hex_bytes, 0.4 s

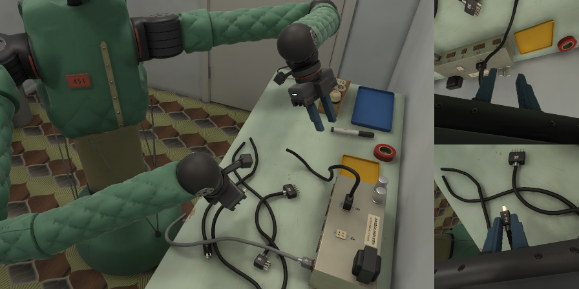R 52 693 596, 41 80 44, 60 13 -79, 15. L 271 555 711, 42 86 -30, 77 -17 61, 34. Camera 771, 0 66 75, 100 -1 0

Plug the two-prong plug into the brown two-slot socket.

8F785175094D90CB2BFFF8007F18077FA7EC821B13
